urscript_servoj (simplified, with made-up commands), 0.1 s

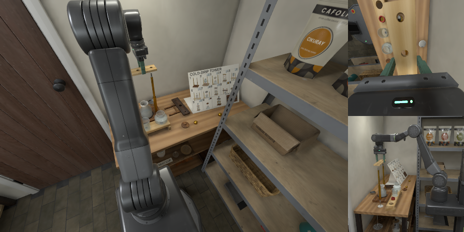R joints 11 36 55 0 90 -99, 608 -175 1092, -2 0 -100, 100 -4 -2, 57. Torso joints 417. Base. Camera -97 -34 1458, 62 -29 -73, -43 -90 0
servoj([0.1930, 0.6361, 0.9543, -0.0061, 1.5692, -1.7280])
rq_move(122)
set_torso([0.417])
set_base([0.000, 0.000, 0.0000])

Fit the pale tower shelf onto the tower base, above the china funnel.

servoj([0.1838, 0.6240, 1.0015, 0.0018, 1.5324, -1.7452])
rq_move(145)
